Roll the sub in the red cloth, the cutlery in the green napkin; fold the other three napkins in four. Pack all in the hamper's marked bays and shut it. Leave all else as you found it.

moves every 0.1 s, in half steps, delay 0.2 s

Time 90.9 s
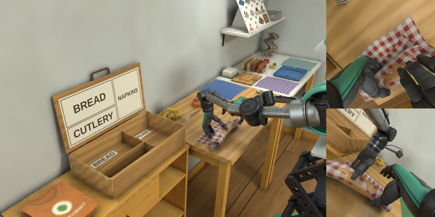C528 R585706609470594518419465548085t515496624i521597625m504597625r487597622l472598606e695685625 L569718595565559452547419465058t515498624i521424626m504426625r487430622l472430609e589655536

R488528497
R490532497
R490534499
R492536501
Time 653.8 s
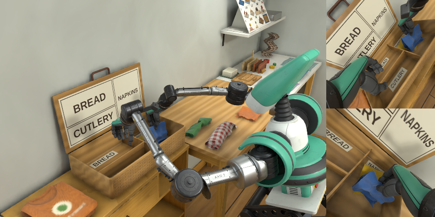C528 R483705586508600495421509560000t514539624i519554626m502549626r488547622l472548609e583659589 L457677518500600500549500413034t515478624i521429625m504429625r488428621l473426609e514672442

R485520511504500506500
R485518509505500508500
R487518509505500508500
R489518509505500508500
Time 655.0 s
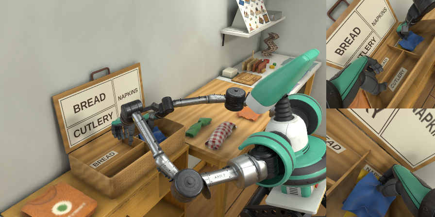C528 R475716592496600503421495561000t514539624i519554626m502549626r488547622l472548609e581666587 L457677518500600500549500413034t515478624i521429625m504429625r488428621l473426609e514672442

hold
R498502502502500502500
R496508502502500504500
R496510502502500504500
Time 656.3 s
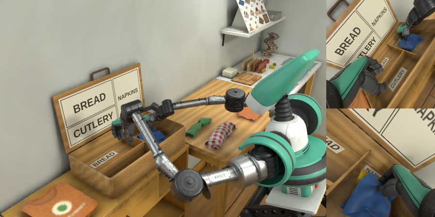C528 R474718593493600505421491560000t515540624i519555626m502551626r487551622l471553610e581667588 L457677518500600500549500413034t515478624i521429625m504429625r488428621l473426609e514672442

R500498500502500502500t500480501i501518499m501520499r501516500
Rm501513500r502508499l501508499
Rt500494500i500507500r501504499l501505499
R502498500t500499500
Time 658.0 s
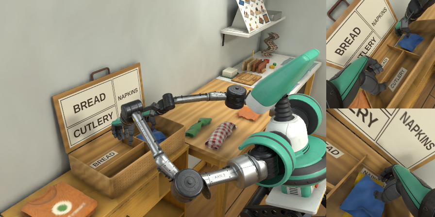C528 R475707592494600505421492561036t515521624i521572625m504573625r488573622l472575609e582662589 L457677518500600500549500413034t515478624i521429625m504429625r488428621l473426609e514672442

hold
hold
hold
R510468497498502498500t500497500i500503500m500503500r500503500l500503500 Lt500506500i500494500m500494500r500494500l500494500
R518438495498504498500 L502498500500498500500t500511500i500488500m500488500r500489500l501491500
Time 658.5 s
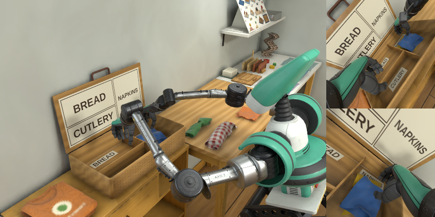C528 R476704591494600505421492561036t515521624i521572625m504573625r488573622l472575609e582660589 L457677518500600500549500413034t515478624i521429625m504429625r488428621l473426609e514672442

R524424498m500502500 L504496502500496500500t500516500i500484500m500484500r500486500l501487500
R528434500500504498500 L504498504500494500500t500517500i500483500m500483500r500483500l500484498
R532448504 L504500506500494500500t500512500
R534462505498504498500 L504500506500494500500
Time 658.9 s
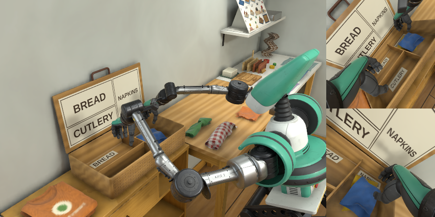C528 R480690591495600504422494563042t515518624i521575625m504575625r488576622l472578609e585654591 L458677518500600500551500414068t515494624i521411625m504411626r488412622l473410609e514672442

R539474511498510498500 L507500508500494500500
R545482517498516498500 L511498515500494500500l500499500
R554488524498520498500 L518500525500494500500
R561490534498520498500e537486543 L524500532500492500500
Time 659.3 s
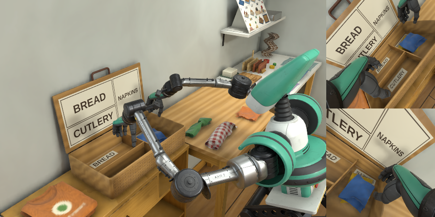C528 R488684593496600504427495568042t515518624i521575625m504575625r488576622l472578609e589651597 L459677520500600500555500416080t515501624i521406625m504406625r488405622l473405607e514672442

R569490543498520498500e546484549 L531500540500492500500
R576490549498518496500 L535498546500492500500
R580492552498518496500 L538498551500492500500
R582494554498520496500 L540498555500492500500
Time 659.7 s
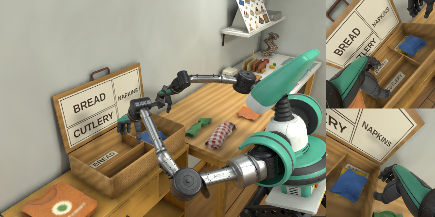C528 R500682600497600503436496577042t515518624i521575625m504575625r488576622l472578609e599649608 L464677527500600500559500419080t515501624i521406625m504406625r488405622l473406607e513673445

R584494556496520498500e562500548 L542500557500492500500
R584496558496520498500e567494543 L542500557500492500500
R584496556498520496500e565498537 L542500557500492500500
R582498552498520496500e565502533 L542498557500492500500
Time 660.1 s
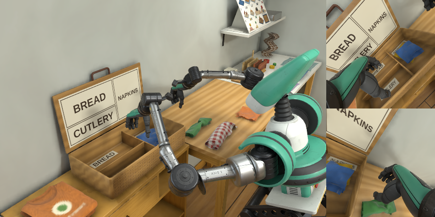C528 R519681612498600501449498586042t515518624i521575625m504575625r488576622l472578609e612649618 L473677540500600500564500423080t515501624i521406625m504406625r488405622l473406607e511673452

R580502550498522498500 L540500555500494500500
R578504550500524498500 L540502555500494500500
R578502550500526498500 L542502557500494500500
R580504550500526498500 L546500559500494502500
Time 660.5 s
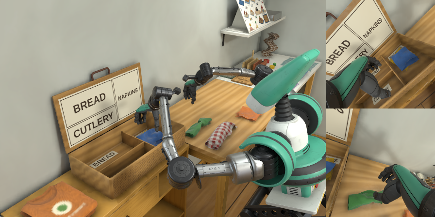C528 R534681621499600501461499592042t515518624i521575625m504575625r488576622l472578609e625650624 L481677550500600500568500426080t515501624i521406625m504406625r488405622l473406607e510673461

R582508550498526500500 L548502559
R582512550498526500500e565508513 L551504560500496500500
R582514552500526498500 L551504562500494500500
R582514552500526498500 L551504564500494500500
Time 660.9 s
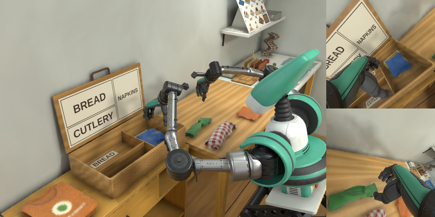C528 R551683631499600500479499598042t515518624i521575625m504575625r488576622l472578609e639653628 L491678563499600500570500429080t515501624i521406625m504406625r488405622l473406607e510672473

R582516550500526498500 L551506564500494500500
R582516550500526500500 L553506564500494500500e512488559
R580518548500526500500 L553506564500496500500e514486559
R580518546500526500500 L553506562500496500500
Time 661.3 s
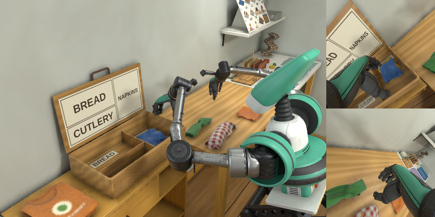C528 R571686643499600501500499600042t515518624i521575625m504575625r488576622l472578609e653656629 L503679578500600500574500433080t515501624i521406625m504406625r488405622l473406607e512670486

R577518544500526498500 L551508562500494500500
R577518544500526498500 L549506561502494500500
R579522544498524500500 L551510560502496500500
R579522544498522500500 L553514562502496502500
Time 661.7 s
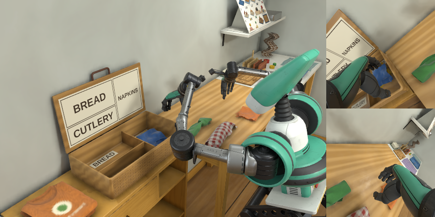C528 R585690651500600501516499599042t515518624i521575625m504575625r488576622l472578609e665661628 L512681589500600499576499435080t515501624i521406625m504406625r488405622l473406607e516668499

R584524546498522500500 L555518566500496502500
R586528546498522500500 L555522568502496502500e540492559
R585532544498522502500 L555526568502496502500e544494557
R581534542498520502500 L555530564e544488553
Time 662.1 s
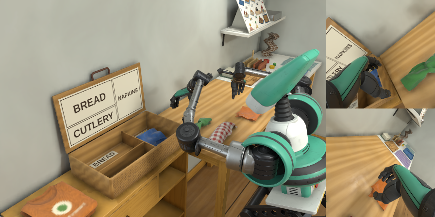C528 R603695660499600499532501595042t515518624i521575625m504575625r488576622l472578609e678665624 L523684603500600500578500437080t515501624i521406625m504406625r488405622l473406607e524667512

R575536537496520500500 L552534558502496500500e541478545
R567534533496520500500 L544534553e539472539
R554532524498522500500 L537534545502496502500e536476531
R541534517498520500500 L531534536502496502500e532484528
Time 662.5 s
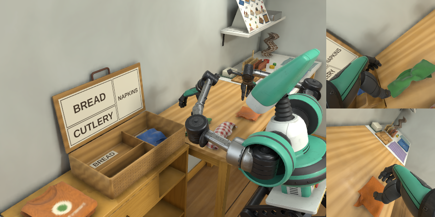C528 R619702668498600497546504589042t515518624i521575625m504575625r488576622l472578609e688668618 L534691616499600500580501440080t515501624i521406625m504406625r488405622l473406607e533663521

R529532512498514500500 L524534526e526488522
R521530507500508500500 L518536521e519494515
R516528503500504502500 L513538517e515504511
R512530501500502502500 L513542513e511514509
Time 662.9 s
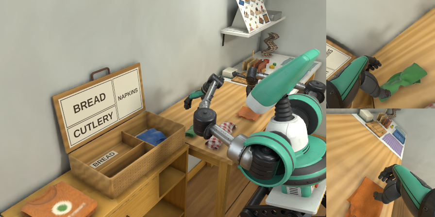C528 R627709671497600496556505582042t515518624i521575625m504575625r488576622l472578609e691669616 L540698623498600501581502441080t515501624i521406625m504406625r488405622l473406607e539661526

R508528501500504500500 L509544509
R504528502 L507542508
R502518500 L504526504
hold
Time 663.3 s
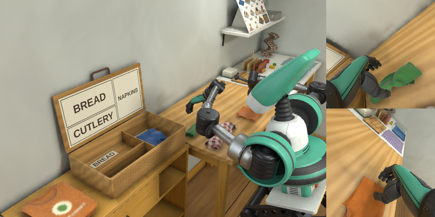C528 R630715672497600496558505581042t515518624i521575625m504575625r488576622l472578609e692669615 L543707626498600501581502441080t515501624i521406625m504406625r488405622l473406607e541664528

L500500498
hold
R500498500
hold
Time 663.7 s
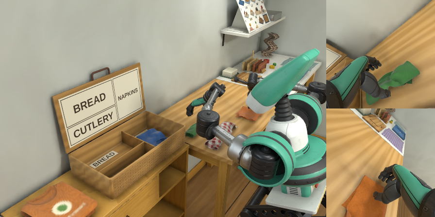C528 R630717672497600496559505581042t515518624i521575625m504575625r488576622l472578609e693669615 L543709626498600501581502441080t515501624i521406625m504406625r488405622l473406607e541665528

R502502500 L498506494
R506510498 L495522486
R508518497 L495532480
R506520498 L495534484
R504518498 L495530490
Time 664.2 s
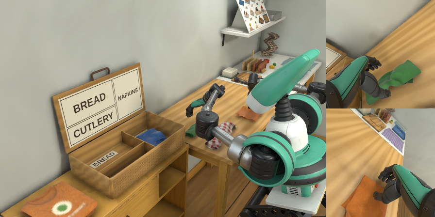C528 R631718672497600496559505581042t515518624i521575625m504575625r488576622l472578609e693669614 L542713625498600501581502441080t515501624i521406625m504406625r488405622l473406607e538667526

R502516498 L500530496
R502516500 L500526498
R502516500 L500526500
R500516500 L500524500
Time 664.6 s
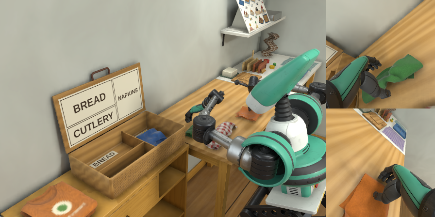C528 R631723671497600496558505581042t515518624i521575625m504575625r488576622l472578609e694669614 L542720623498600501581502441080t515501624i521406625m504406625r488405622l473406607e537670525

R500514500 L500520500
R500510500 L500514498
R500506498498500500500
hold
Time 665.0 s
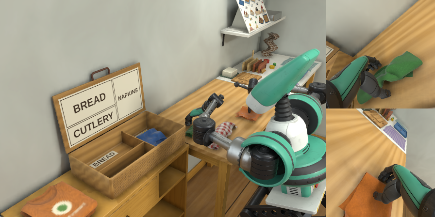C528 R632725672497600497559505581041t515518624i521575625m504575625r488576622l472578609e694669614 L542724623498600501581502441080t515501624i521406625m504406625r488405622l473406607e537672525

R500506500i500500501
hold
R500506498t500505500i500496500m500496500r500494500l500494500 Lt500494500i500506500m500505500r500505500l500505502
Ri500495500m500495500
R498508496t500505500r500494500l500494500 Li500506500m500505500r500505500l500505501
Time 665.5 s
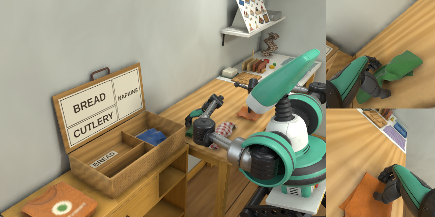C528 R631725672497600496559505581041t515518624i521575626m504575625r488576622l472578609e694669614 L542724623498600501581502441079t515500624i521406625m504406625r488405622l473406607e537673525

R496508494498500500500t500504500i500495500m500496500r500494500l500495500 Lt500494500i500506500m500505500r500505500l500505500
R495508492t500504500i500494500m500496500r500494500l500495500 Lt500494500i500506500m500505500r500505500l500504500
R495508492498500500500t500504500m500496500r500494500l500495500 Lt500494500i500506500m500505500r500505500l499505500
Rt500504500i500493499m500496500r500494500l500495500 Lt500494500i500505500m500505500r500505500l500505500
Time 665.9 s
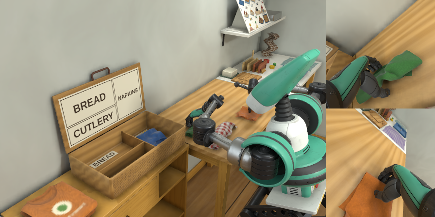C528 R631725671497600497559504581032t515525624i521574626m504569625r488567622l472569609e693669614 L542724623498600501581502441067t515496624i521415625m504413625r488413622l473414609e537673525

R496508494t500504500i500492499m500496500r500494500l500495500 Lt500493500i500505500m500505500r500505500l500505500
R496508494498498498500t500505500m500495500r500494500l500495500 Li500505500m500505500r500505500l500505500
R496506494i500495500m500495500r500494499l500495500 Lt500493500i500505500m500505500r500505500l500505500
R498506496t500504500i500496500m500495500r500494499l500495500 Li500505500m500505500r500505500l500505500
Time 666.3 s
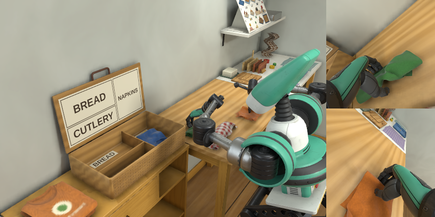C528 R631725670497600497559504581021t515530624i521568625m504564625r488559622l472563609e693669615 L542724623499600501581502441057t515492624i521422625m504419625r488419622l473420609e537673525

R498506496500500500500t500504500i500495500m500495500r500494500l501495500 Lt500494500i500505500m500505500r500505500l500505500
R498506496t500505500i500495500m500495500r500495500l501495500 Lt500494500i500505500m500505500r500505500l500505500
R498506496t500505500i500495500m500494500r500495500l500495500 Lt500494500i500505500m500505500r500505500l500505500
R498508496500500498500t500506500i500495500m500494500r500496500l500495500 Lt500494500i500505500m500505500r500505500l500505500
